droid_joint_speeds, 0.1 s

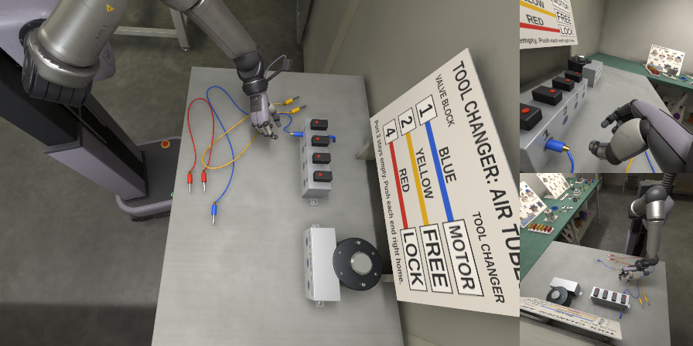R joints 137 -2 3 106 110 54 9, 508 -271 90, 50 -27 -82, -48 -88 0, 15, tips 13 20 104, 13 58 105, 6 37 62, -8 34 55. Torso joints 754. Base. Camera 342 -598 705, 14 33 -93, 97 -25 5

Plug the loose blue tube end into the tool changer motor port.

[-0.03, 0.03, -0.18, 0.11, 0.52, 0.26, 0.44, 0.82, 0.000, 0.000, 0.000, 0.000, 0.000, 0.000, 0.000, 0.000, 0.000, 0.000, 0.000, 0.000, -0.002, 0.000, 0.000, 0.00]
